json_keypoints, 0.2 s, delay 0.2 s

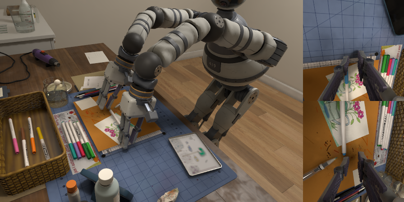R 632 38 39, 47 0 -88, 88 0 47, 21. L 636 237 36, 24 0 -97, 97 0 24, 21. Camera 844 672 497, -45 -70 -56, -86 51 6
{"right": {"points": [576.2, 37.8, 145.1, 614.3, 38.0, 29.5, 650.3, 37.9, 48.5]}, "left": {"points": [607.8, 236.3, 152.4, 656.2, 236.6, 40.7, 616.8, 236.6, 31.0]}}

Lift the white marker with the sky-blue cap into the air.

{"right": {"points": [543.1, 40.6, 168.1, 595.0, 48.2, 58.2, 628.3, 50.9, 81.7]}, "left": {"points": [609.0, 228.2, 167.6, 653.1, 228.1, 54.1, 613.4, 228.1, 46.0]}}
